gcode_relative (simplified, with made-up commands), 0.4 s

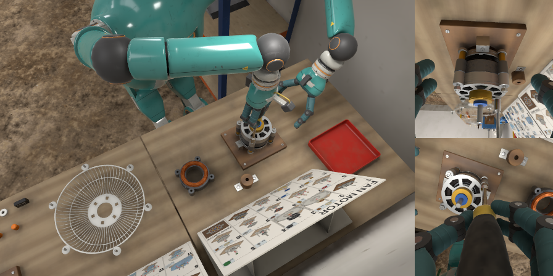R 534 -37 244, 0 0 -100, 13 -99 0, 15, tips 0 -17 145, 12 15 146, -12 16 146. L 534 111 126, -12 -56 -82, 97 -23 1, 105, tips 0 61 146, 12 -60 147, -12 -61 147. Base. Camera 777 -405 930, -37 29 -88, 66 75 -3

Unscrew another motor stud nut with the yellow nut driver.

T1 G91 G1 X0.0 Y0.0 Z0.0 A0.0 B0.0 C6.0 S0.5
T2 G91 G1 X0.0 Y0.0 Z0.0 A0.0 B0.0 C0.0 S105.4
